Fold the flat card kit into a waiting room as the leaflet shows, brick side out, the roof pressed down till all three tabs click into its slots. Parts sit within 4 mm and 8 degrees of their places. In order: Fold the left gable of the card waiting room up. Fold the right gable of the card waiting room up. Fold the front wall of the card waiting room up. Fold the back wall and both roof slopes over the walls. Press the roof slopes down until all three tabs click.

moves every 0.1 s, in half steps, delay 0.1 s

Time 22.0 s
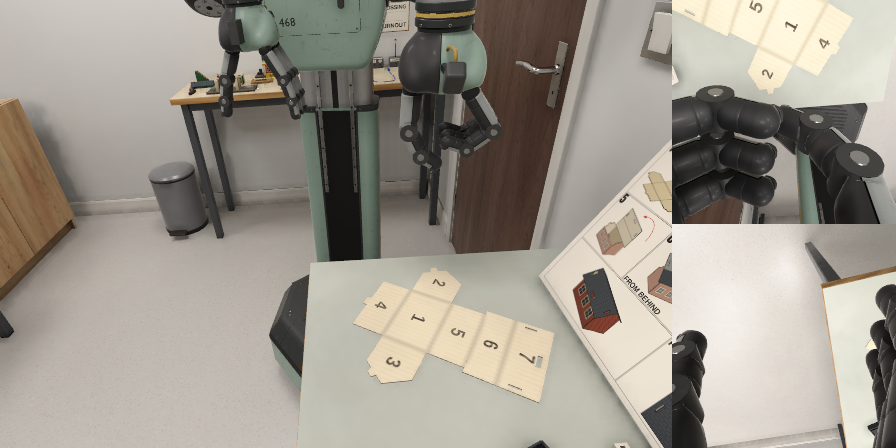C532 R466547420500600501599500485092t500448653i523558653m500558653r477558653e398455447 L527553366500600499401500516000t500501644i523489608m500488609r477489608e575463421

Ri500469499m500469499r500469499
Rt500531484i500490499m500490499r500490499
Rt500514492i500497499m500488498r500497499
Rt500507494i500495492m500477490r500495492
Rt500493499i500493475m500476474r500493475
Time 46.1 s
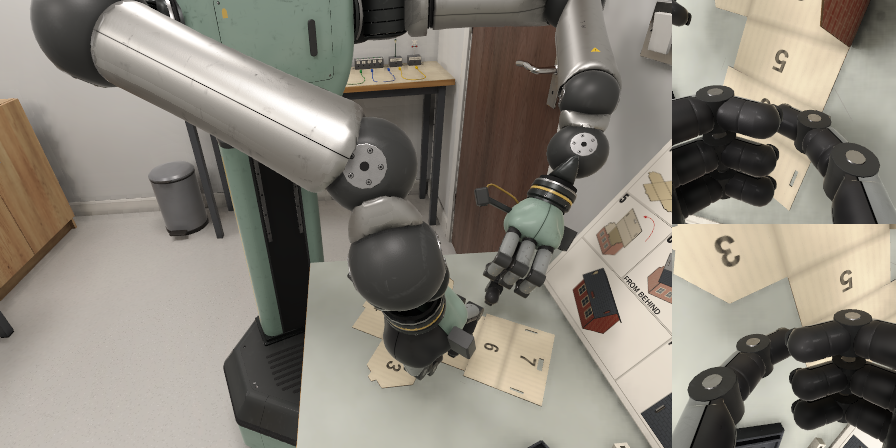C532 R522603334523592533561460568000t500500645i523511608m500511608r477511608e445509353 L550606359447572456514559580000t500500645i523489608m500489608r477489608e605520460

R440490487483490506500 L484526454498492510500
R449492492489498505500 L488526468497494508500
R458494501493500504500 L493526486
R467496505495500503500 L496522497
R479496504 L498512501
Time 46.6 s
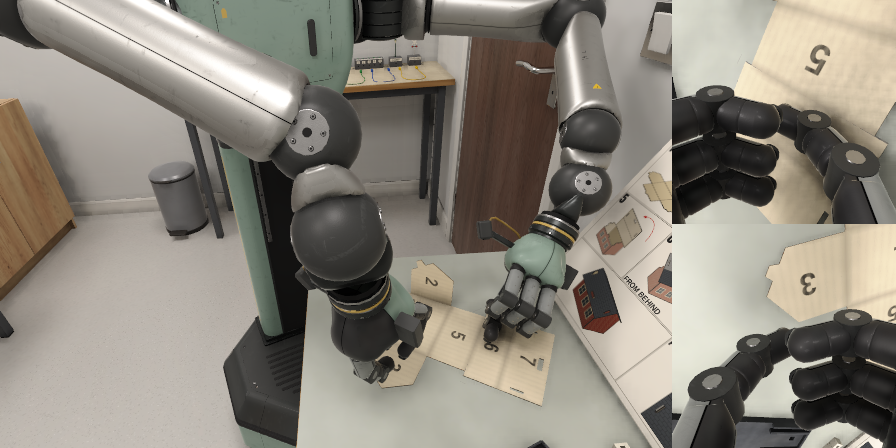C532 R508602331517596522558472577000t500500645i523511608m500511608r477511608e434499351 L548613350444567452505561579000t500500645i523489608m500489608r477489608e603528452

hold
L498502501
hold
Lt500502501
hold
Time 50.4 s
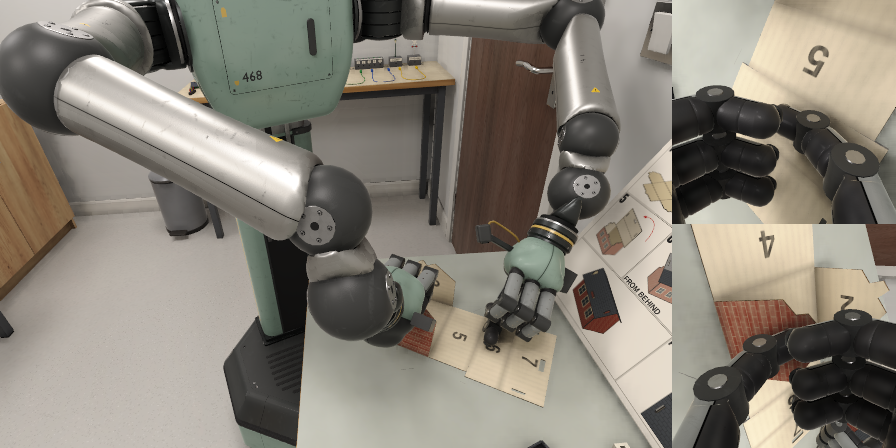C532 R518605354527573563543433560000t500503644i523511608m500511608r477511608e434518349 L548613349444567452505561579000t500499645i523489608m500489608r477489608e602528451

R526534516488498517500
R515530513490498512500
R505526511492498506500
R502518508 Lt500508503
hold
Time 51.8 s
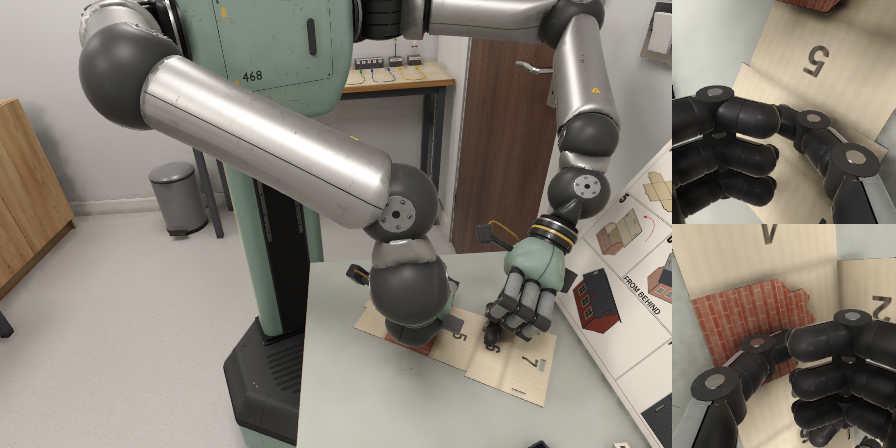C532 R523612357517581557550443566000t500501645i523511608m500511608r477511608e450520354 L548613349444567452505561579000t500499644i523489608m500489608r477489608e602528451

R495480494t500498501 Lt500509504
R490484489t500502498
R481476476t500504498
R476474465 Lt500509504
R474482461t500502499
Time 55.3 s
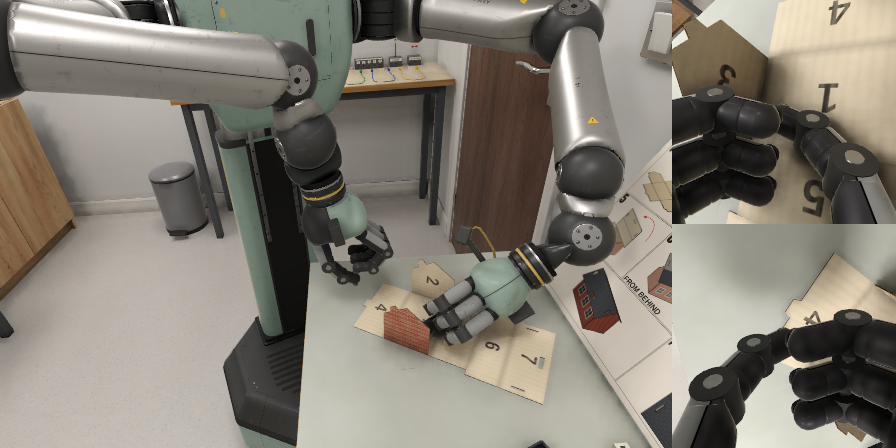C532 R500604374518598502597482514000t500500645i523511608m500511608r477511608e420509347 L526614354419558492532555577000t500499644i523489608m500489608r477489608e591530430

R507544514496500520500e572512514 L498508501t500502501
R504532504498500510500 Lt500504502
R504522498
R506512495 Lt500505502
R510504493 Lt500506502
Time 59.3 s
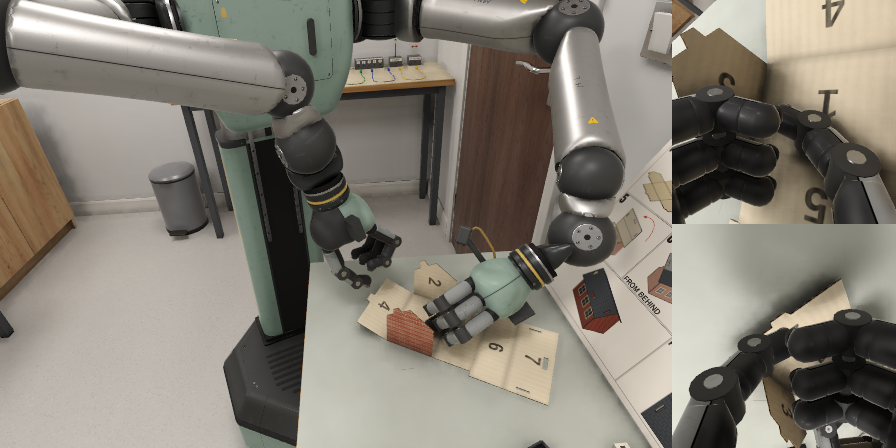C532 R503604373527596502584475547000t500500645i523511608m500511608r477511608e419508347 L526614354419558492532556577000t500500645i523489608m500489608r477489608e591530430

R489528505519530502500
R502524499507518496500
R509516496502508495500 Lt500509504
R511506495500500496500
R512492492500496496500
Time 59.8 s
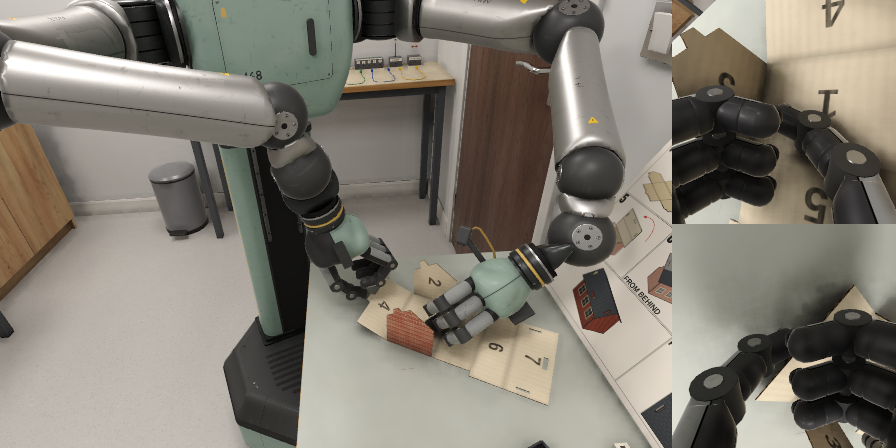C532 R503610373529595508592470526000t500500645i523511608m500511608r477511608e415515346 L526614354419558492532556577000t500500645i523489608m500489608r477489608e591529430

R512484492500492496500
R510478493492484493500
R513478494482478491500
R516478492474472493500e517476503
R518480491471468495500e522468505 Lt500508503
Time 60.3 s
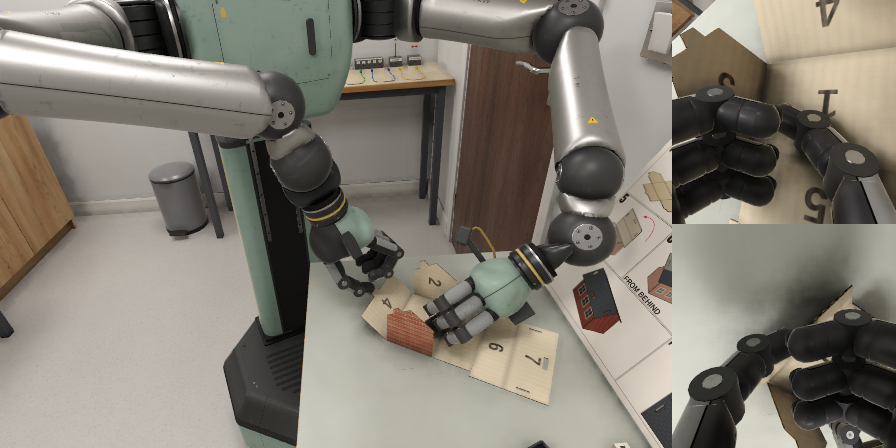C532 R506606371533594505585468541000t500500645i523511608m500511608r477511608e415513346 L526614354419558492532556577000t500500646i523489608m500489608r477489608e591530430

R520484490471464495500
R520488490468462494500
R522490489461460488500
R517494489461460484500 Lt500509502
R513496491468468485500
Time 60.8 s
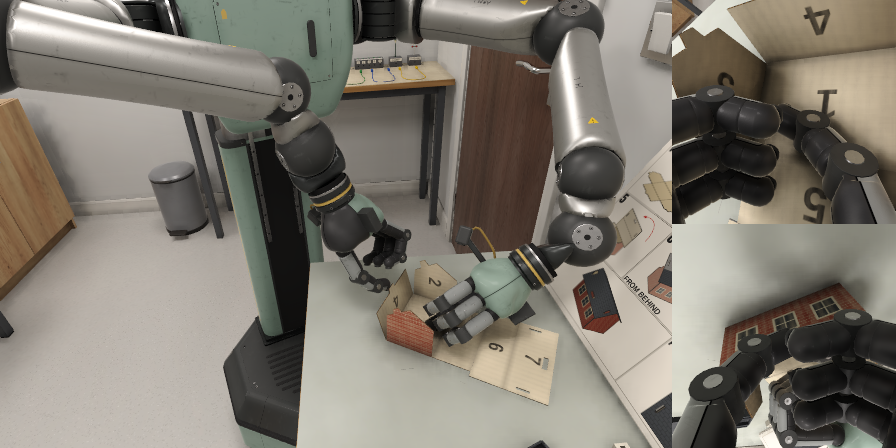C532 R511602368542590488562481576000t500500645i523511608m500511608r477511608e419508347 L526614354419558492532556577000t500500646i523489608m500489608r477489608e591530430

R508496494475478486500
R504492498481490485500
R500490500487496482500
R500492500494500487500
R503498496498500496500
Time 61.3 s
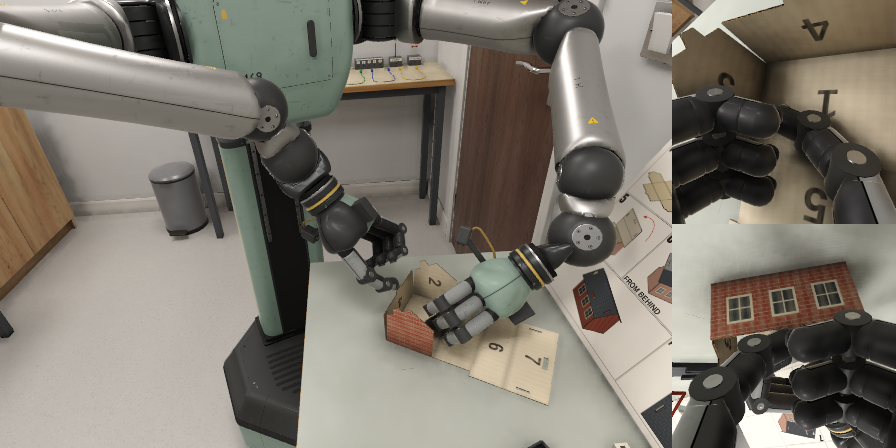C532 R513600366557580479548489587000t500500645i523511608m500511608r477511608e413511346 L526614354419558492532556577000t500500644i523489608m500489608r477489608e591530430

R507502496506500508500e521488501 Lt500509504
R509504496511500517500e535478503
R505504497509500513500t500499501e526484503
Rt500498501 Lt500509504
hold
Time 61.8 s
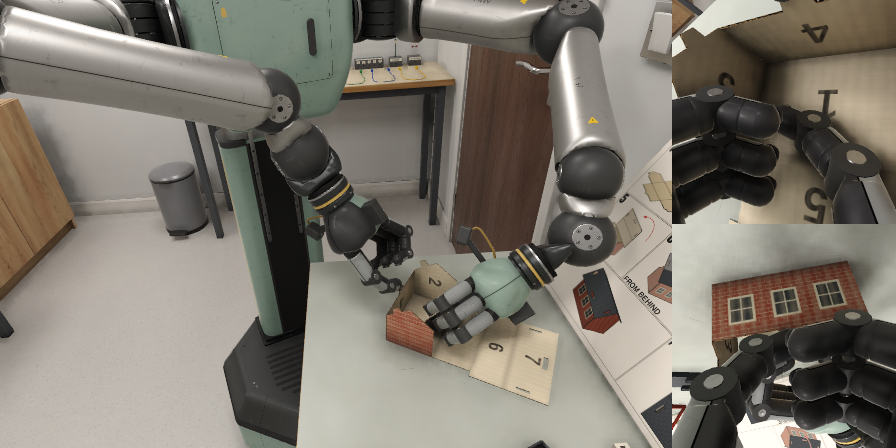C532 R515600365550585483549488586000t500502644i523511608m500511608r477511608e417508347 L526614354419558492532556577000t500500645i523489608m500489608r477489608e591530430

Rt500497502
R501502502501500502500
R503502501506500508500t500496502
R504504498511500517500t500496502 L496510506
R505504497513500522500 L496508506
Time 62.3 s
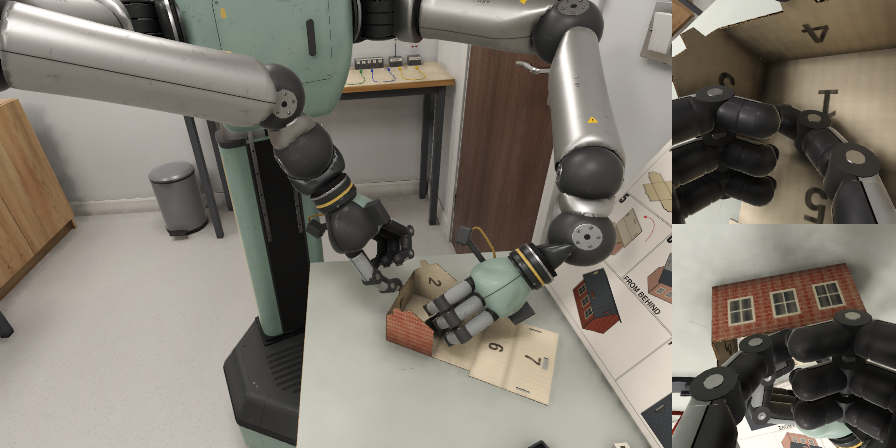C532 R515600365547587486550487586000t500502644i523511608m500511608r477511608e418507347 L526614354419558492532556577000t500500645i523489608m500489608r477489608e591530430

R506504499514500520500t500495503 L496504506t500508503
R504504500509500513500 L495500507
Rt500494504 L495494507
R501506502 L496486506
Rt500493504 L501478502t500503500
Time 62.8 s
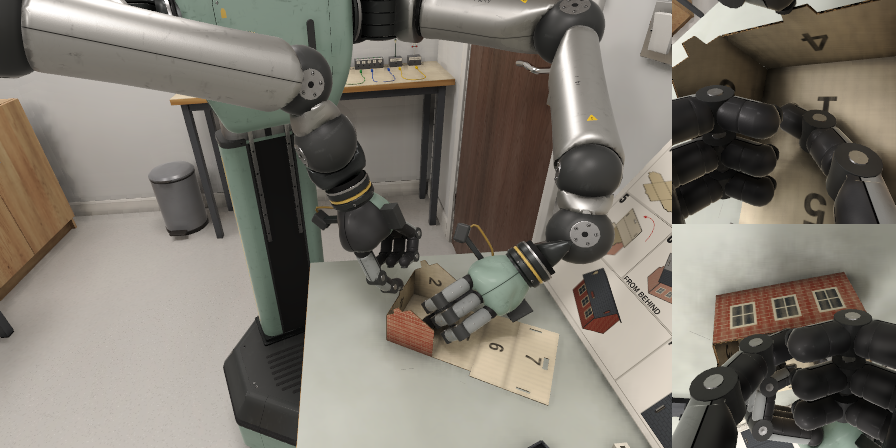C532 R515600365536593493551487585000t500502644i523511608m500511608r477511608e424504348 L526613355419558492532555577000t500506648i523489608m500489608r477489608e591529430

L519476493498500496500t500496498
Rt500493504 L539476485496504493500t500493497
L555478480494508487500
Rt500493504 L564478475492514479500
Rt500492504 L565478474488524466500
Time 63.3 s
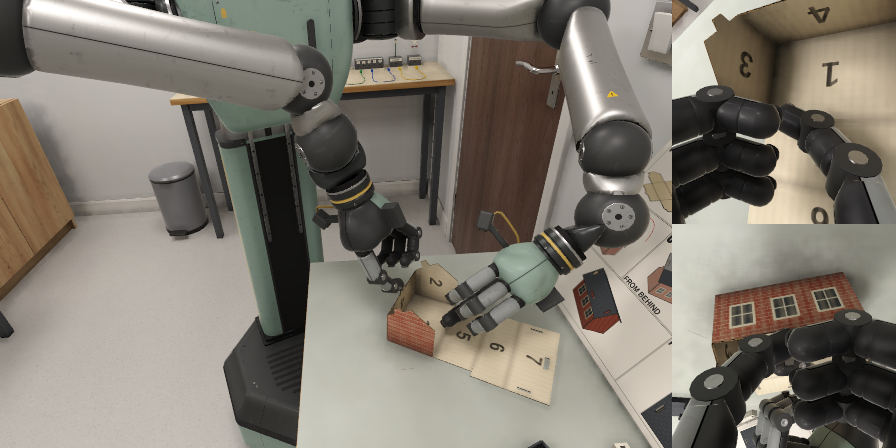C532 R515600365536593492551487585000t500501644i523511608m500511608r477511608e424504348 L535607351423563493539556573000t500502646i523489608m500489608r477489608e591523430

L565476474484534454500
L562478476482536451500
L556484481483532453500t500499500e455446464
Rt500492505 L552488483483530453500e464464473
Rt500491505 L547492488484526454500e475480481
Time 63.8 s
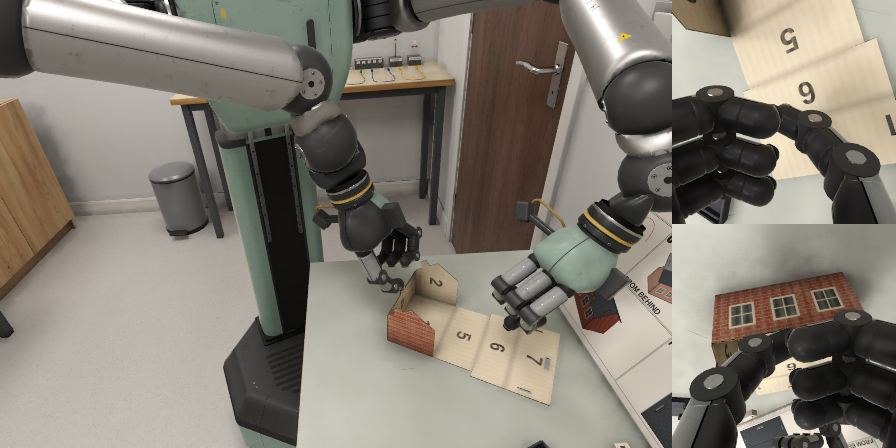C532 R515600365536593493551487585000t500501644i523511608m500511608r477511608e424504348 L553603345453588500577541549000t500500645i523489608m500489608r477489608e581505419

L542494490484522454500e483484488
L537496493487518460500e490490494
L522496496492512475500
Rt500491504
hold
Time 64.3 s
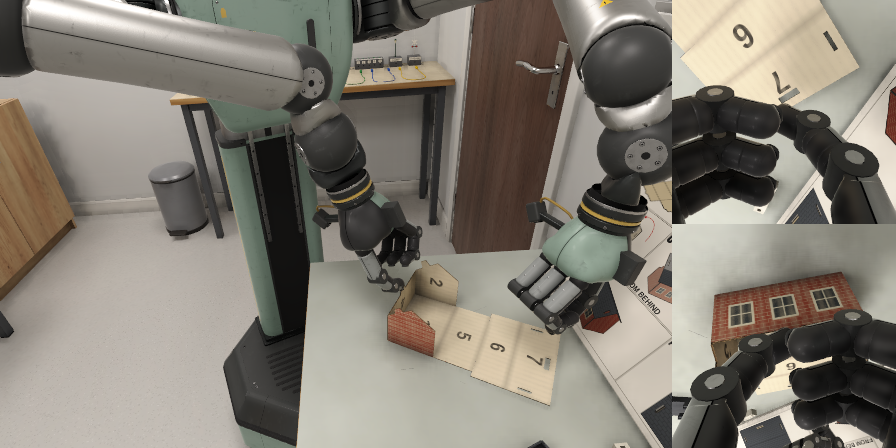C532 R516600365537593493551487585000t500501645i523511608m500511608r477511608e424504348 L563602342483598494593518531000t500500645i523489608m500489608r477489608e578500417

hold
L498500501
Rt500490504
L498502501
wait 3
R496510500496502496500 L514516479503502492500e474528470
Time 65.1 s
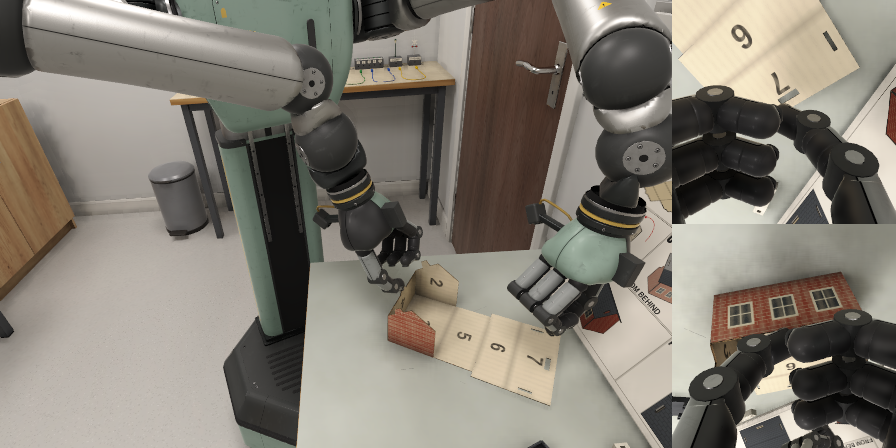C532 R516600365537593493551487585000t500500645i523511608m500511608r477511608e424504348 L563602342483598495593518531000t500500645i523489608m500489608r477489608e578501417

R494510501493502490500 L528536462504502485500e448552445
R493510499494500492500 L516546465505500482500e442556446
R494510501495500494500 L505544479505500482500e448552459
L497534495e469540478
L493522504500500496500e489528492
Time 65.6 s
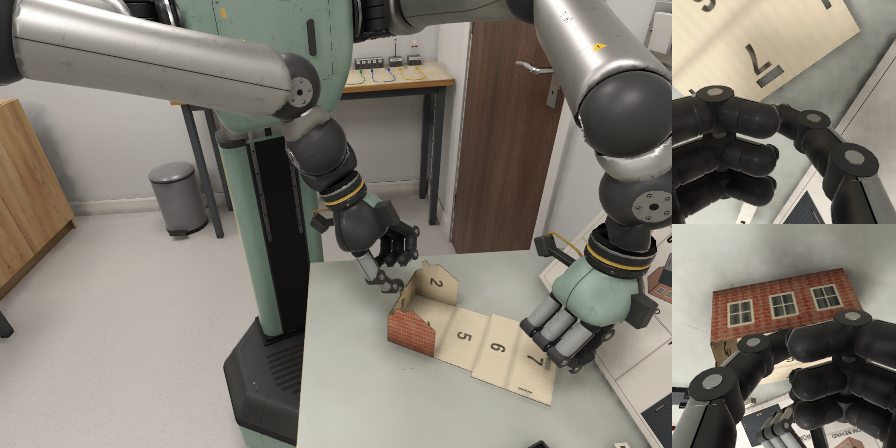C532 R515600365543589488551487585000t500500645i523511608m500511608r477511608e421506347 L568613335496600499595504530000t500500645i523489608m500489608r477489608e567513407

Rt500494503 L491510509e499510498
R501498502t500502500 L487506511e502502499
Rt500506498 L486504512e500504500
Rt500507497 L487502511t500502501
L492498506
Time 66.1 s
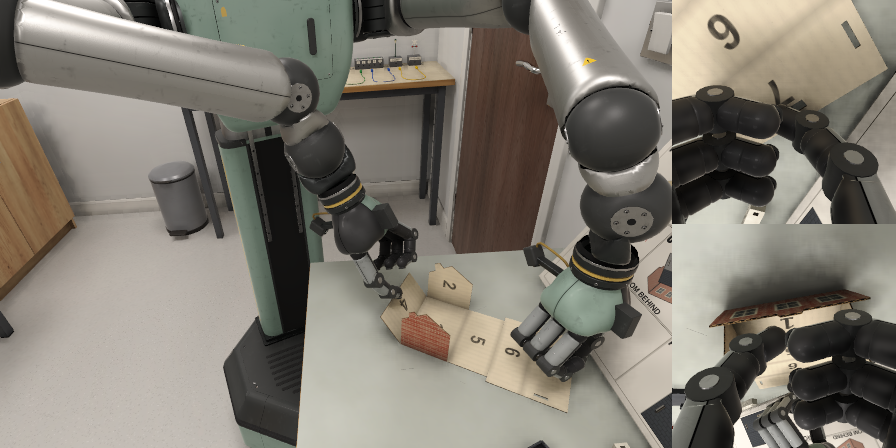C532 R515601365543590488551488585000t500494648i523511608m500511608r477511608e421506347 L566614336497600498595503531000t500499644i523489608m500489608r477489608e568513407

L496494504501500502500
Rt500502499 L498486505498500505500t500502501
L500478504496500511500t500501500
Rt500501499 L499466507495500516500
L495454509493500521500t500499500
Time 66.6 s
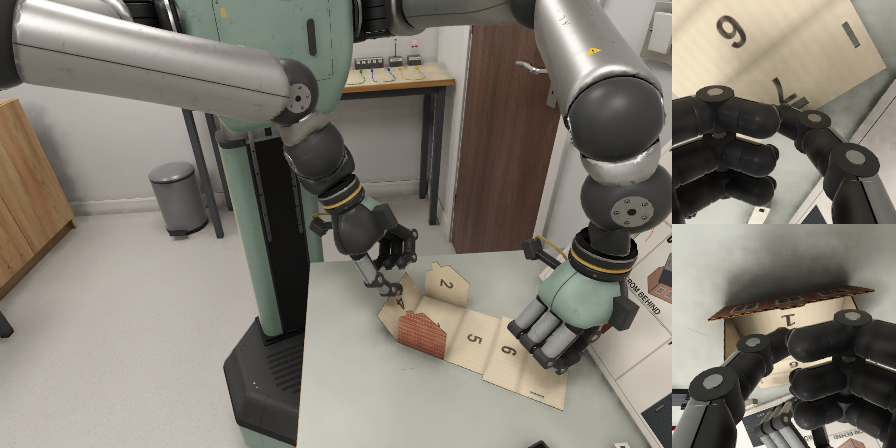C532 R515601365543590488551487585000t500499646i523511608m500511608r477511608e421506347 L565612337493600497595508530000t500500645i523489608m500489608r477489608e571512410

L493444512492500524500
L486440516493500526500
L478438520493500526500
L474442520493500521500
L487466511497500513500
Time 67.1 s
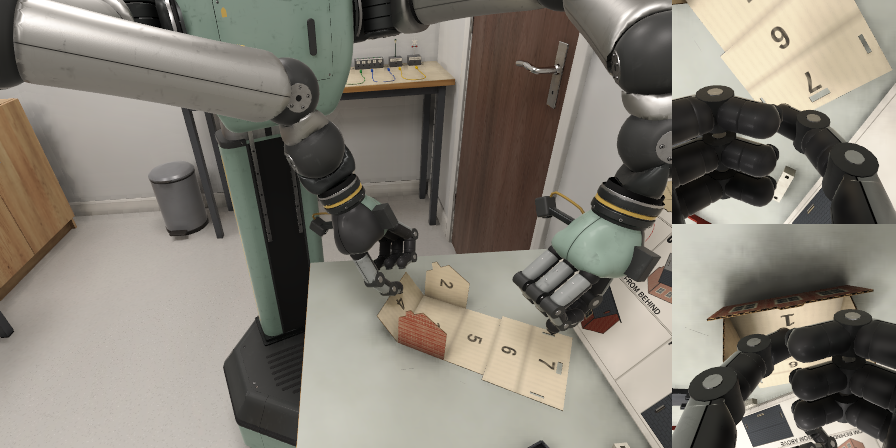C532 R515601365543590488551488585000t500500645i523511608m500511608r477511608e421506347 L561597340471595490591530529000t500500645i523489608m500489608r477489608e583507421

L505492497
L529528481503500492500
L541558471505500482500
L535582476505500479500
L522586485505500482500
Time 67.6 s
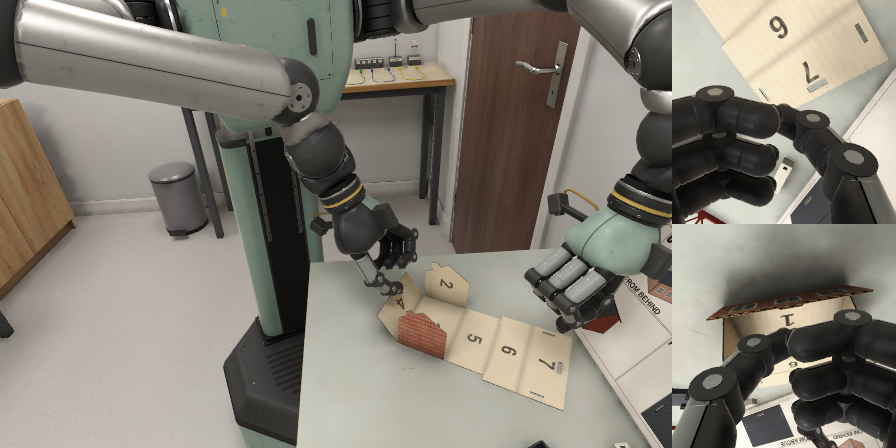C532 R515601365543590488551488585000t500500645i523511608m500511608r477511608e421506347 L566599338472596491591530529000t500500645i523489608m500489608r477489608e580509417

L509556496503500487500
hold
L499498503499500498500
hold
hold
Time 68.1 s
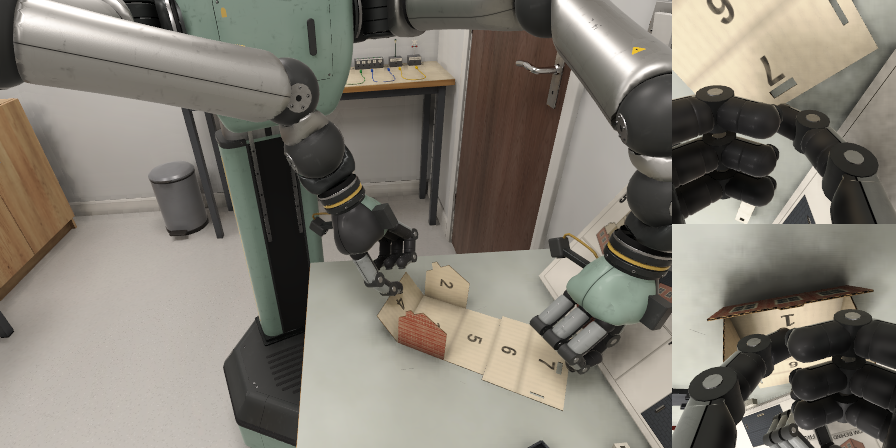C532 R515601365543590488551488585000t500500645i523511608m500511608r477511608e421506347 L569611335480598493593521530000t500500645i523489608m500489608r477489608e574515412

hold
hold
hold
L498496505
hold
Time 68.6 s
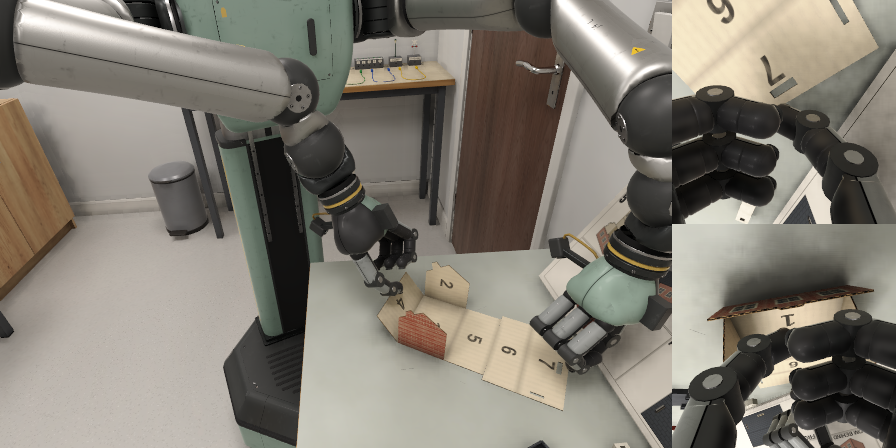C532 R515601365543590488551488585000t500500645i523511608m500511608r477511608e421506347 L569612335480598493593521530000t500500645i523489608m500489608r477489608e574515412

L499498503
hold
hold
R503508501499498498500 L492482506502498504500
R507518501498494496500 L484466512504496509500
R506518504498494496500 L481464516505494511500
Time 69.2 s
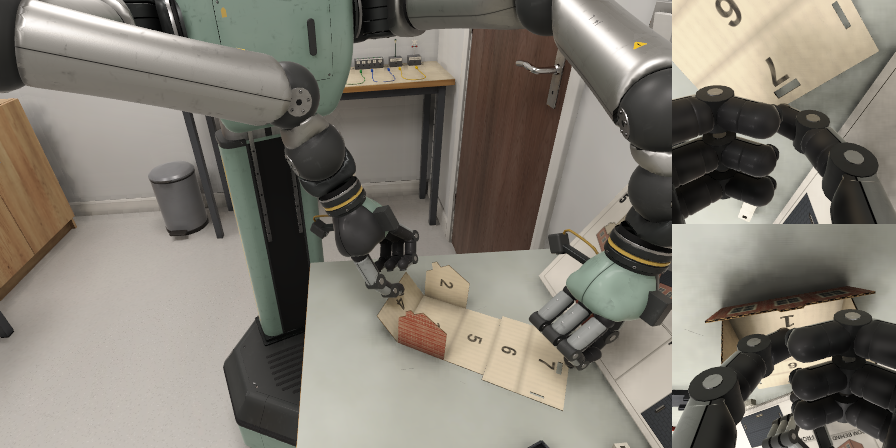C532 R516603365544589488550487586000t500500645i523511608m500511608r477511608e421507347 L568609336478597494592522531000t500500645i523489608m500489608r477489608e575514412

R503512505498496496500 L477472516506492513500
R496510506496496497500 L471478519508490516500
R490508507496496496500 L468486520510490520500e502502499
R487502511498496496500 L463490525512488523500
R483498511 L458490528511484526500
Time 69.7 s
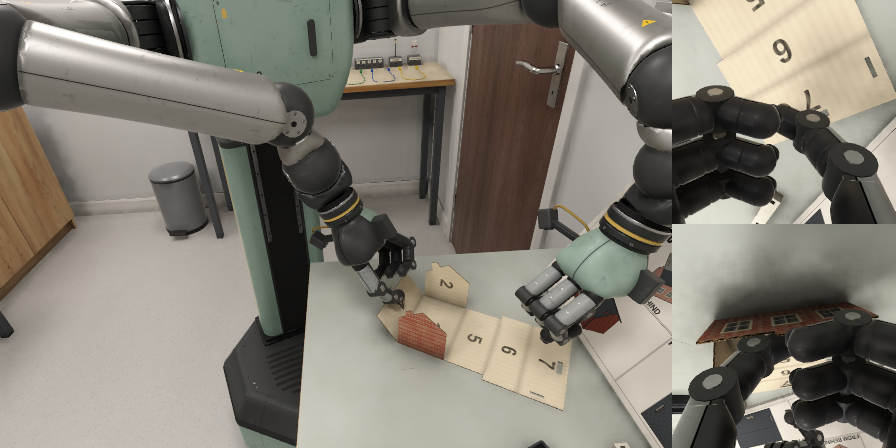C532 R515606366547587488545488588000t500500645i523511608m500511608r477511608e420511347 L561603341464593499585533541000t500500645i523489608m500489608r477489608e577512414

R481498512 L456494528511482526500
R479500512 L455500531512480530500
R482498513 L452504528513478536500
R485498510 L449510528515474539500
R489494505500502500500e496494500 L444514526515472539500
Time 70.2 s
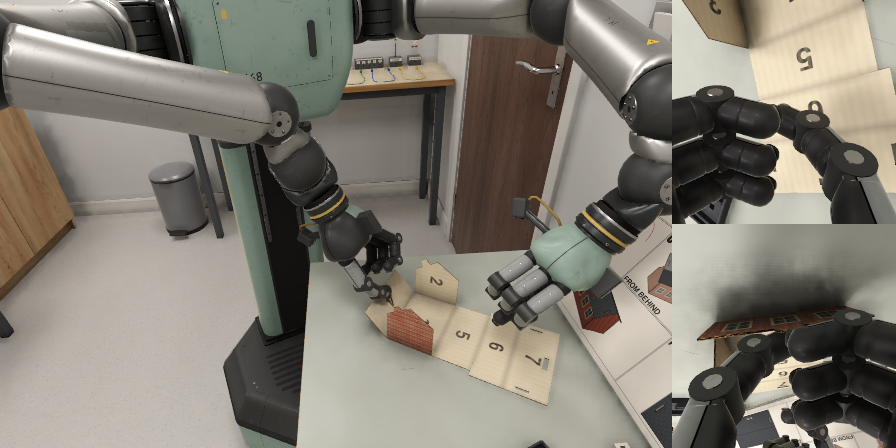C532 R511606369547587488545488589000t500500645i523511608m500511608r477511608e416511346 L548603348439579500563549560000t500499645i523489608m500489608r477489608e584519420

R495490503502504499500e498488501 L444518526512472539500
R499480503503508501500 L447518524511478530500
R499472503505512502500 L451518522508484521500
R492474506512518505500 L449516519504490513500
R481484512518524509500 L453516519503494510500
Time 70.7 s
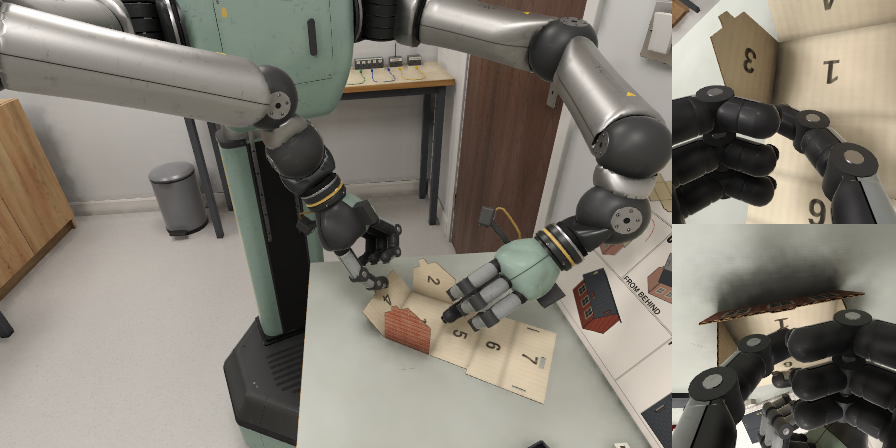C532 R510602369545588488552485584000t500500645i523511608m500511608r477511608e416507347 L533607354421561492535555576000t500499645i523489608m500489608r477489608e591536432

R478492513521528507500 L462516514
R478496513521528507500 L474520511501498502500
R479500512521526505500 L485518505
R483504511518524505500 L495516503
R485508510518522505500 L499518503
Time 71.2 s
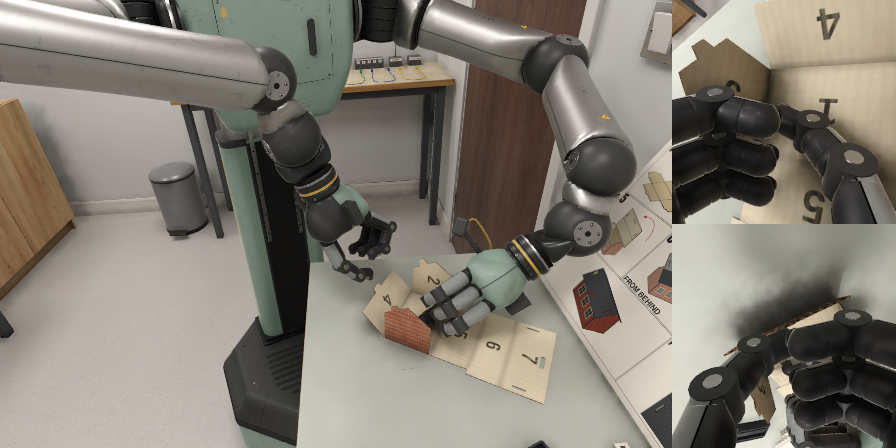C532 R504601373537593495572475565000t500500645i523511608m500511608r477511608e415506347 L526612356419558491531555577000t500499645i523489608m500489608r477489608e591543435

R488510508515520504500 L499518503
R491506504510514502500 L499510503
Lt500502500
R498500501500500500500 L498506501t500503501
Lt500504502
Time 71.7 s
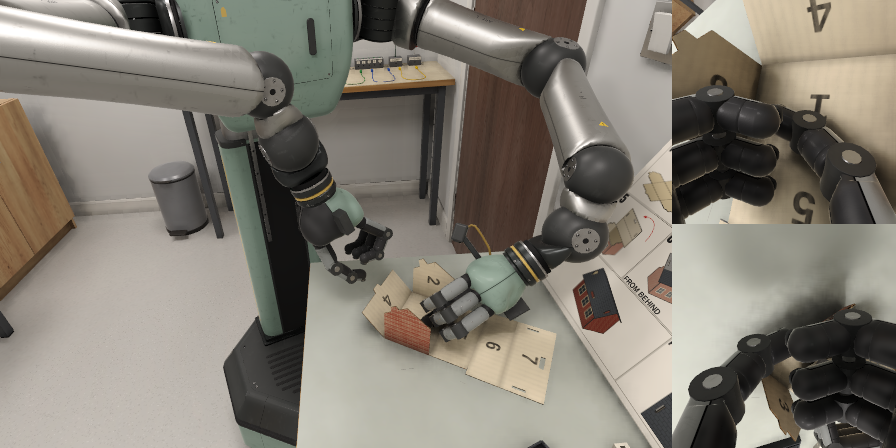C532 R502602374535594499580471553000t500500645i523511608m500511608r477511608e414508347 L526614356419558491531555577000t500497644i523489608m500489608r477489608e590544435

R500500500 Lt500505502
R500504500503504501500 Lt500506502
R502508499506508499500 Lt500506502
R505510497506508499500 Lt500507503
R506510495e512502501 L498506501t500507503
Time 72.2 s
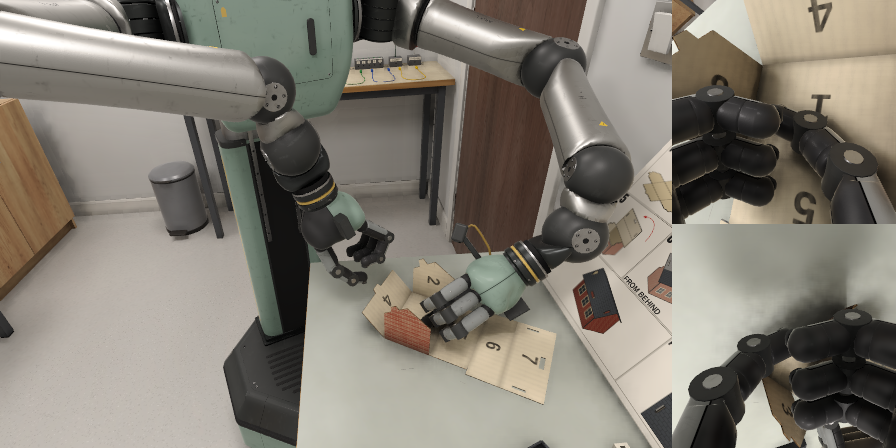C532 R503604374535594500582470549000t500500645i523511608m500511608r477511608e414509346 L526614356419558491531555577000t500497644i523489608m500489608r477489608e590544434

R513508494500502500500 Lt500507503
R518504491 Lt500507503
R517498489495494498500 Lt500507503
R515488490487484497500 Lt500508503
R517484489479476497500
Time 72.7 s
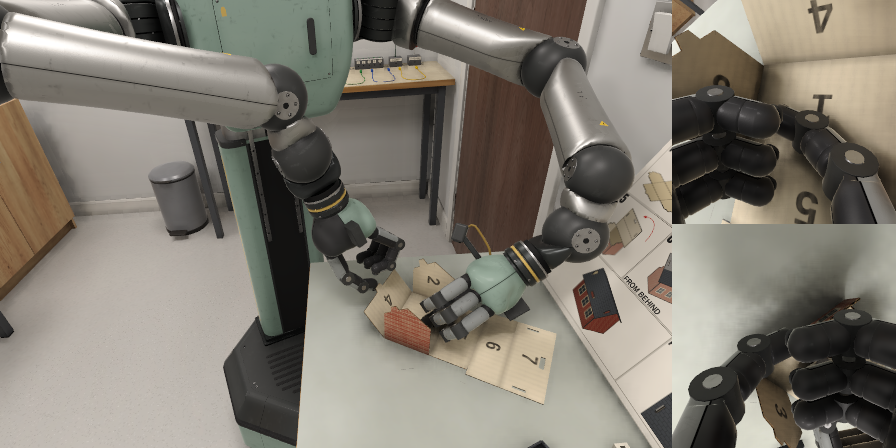C532 R507604371535594498579471553000t500500645i523511608m500511608r477511608e418509347 L526614356419558491531555577000t500499644i523489608m500489608r477489608e590544434

R518484491473470495500 Lt500508503
R517488489466464490500
R516492488462460486500
R513494489466468486500 Lt500508504
R508496494475480486500e486508498
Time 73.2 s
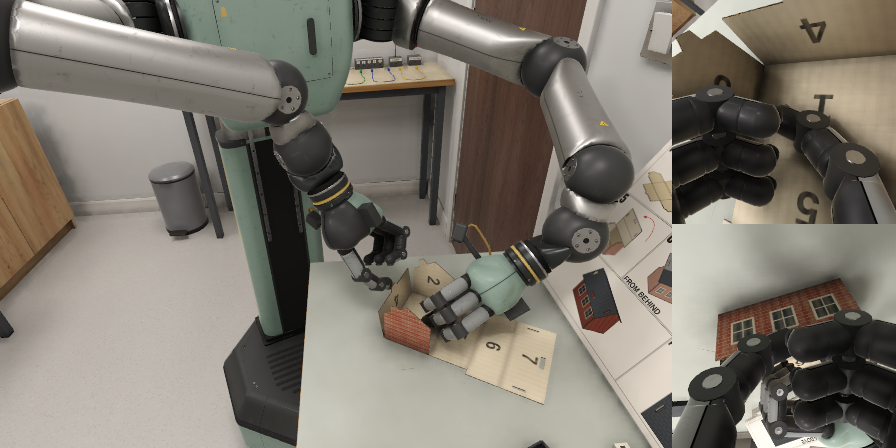C532 R512602368545588485557484580000t500500645i523511608m500511608r477511608e419507347 L526614356419558491531555577000t500499644i523489608m500489608r477489608e590544434

R504494498483490484500e477508498
R500488500487496482500
R500492500492500488500
R504498498498500496500
R507500496507500510500 Lt500507502
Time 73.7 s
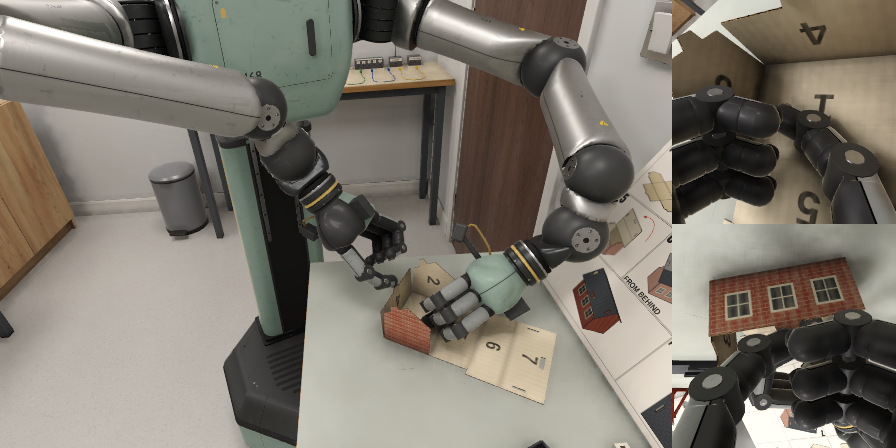C532 R513600367557579477550489586000t500500645i523511608m500511608r477511608e414509346 L526614356419558491531555577000t500500646i523489608m500489608r477489608e590544434

R509502496515500522500
R508502494519500529500
R506504495521500530500t500499501
R507504496521500530500
R505506497521500530500t500497503
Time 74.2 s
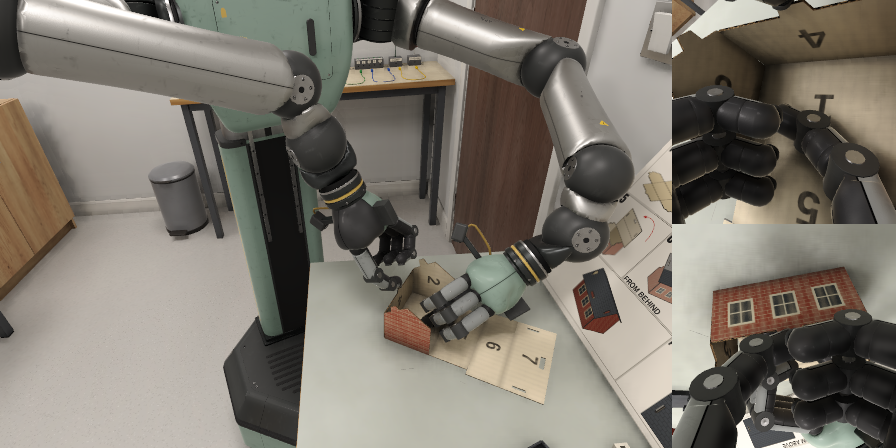C532 R515600366538592490553487584000t500502643i523511608m500511608r477511608e422505348 L526614356419558491531555577000t500500645i523489608m500489608r477489608e590544434

R504506500513500518500t500496503
hold
Rt500494504
hold
Rt500494504
Rt500493504
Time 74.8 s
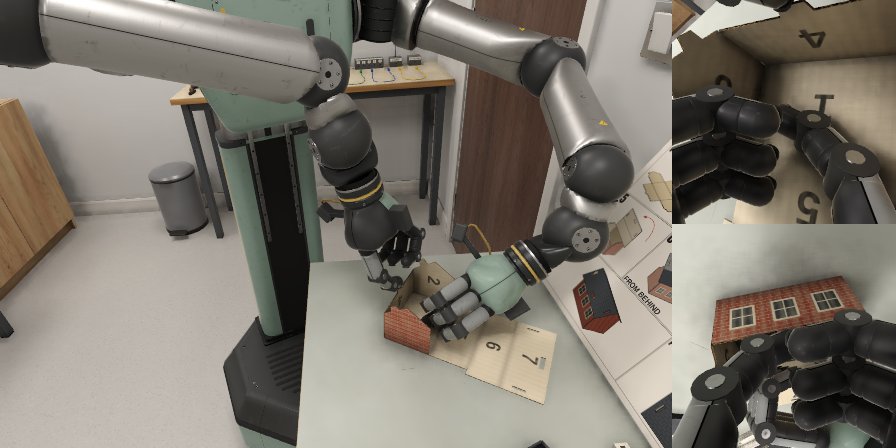C532 R515600366529596498554486583000t500502644i523511608m500511608r477511608e428503349 L526614356419558491531555577000t500500645i523489608m500489608r477489608e590544434

Lt500507502
Rt500493504 L497508504
Rt500492504 L497506504
L497502504
Rt500491505 L496498506
L495492507
L498486505
Rt500490505 L506480499t500500501
L514476493497502499500t500496499
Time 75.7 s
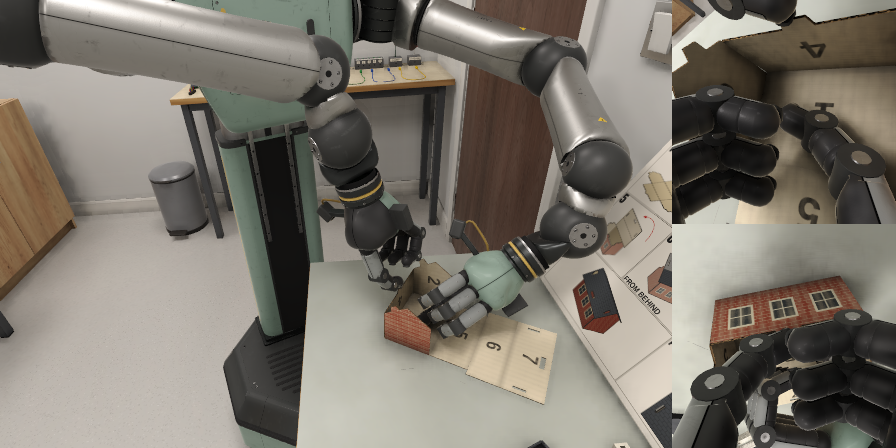C532 R515600366529596498554486583000t500502644i523511608m500511608r477511608e428503349 L525612357419558491531555577000t500506647i523489608m500489608r477489608e591544435

L535478485497506495500t500494498
Rt500490505 L557480476495510489500
L566478472491520478500
L566476472487528464500e465414435
Rt500489505 L563476473482532455500e464412444
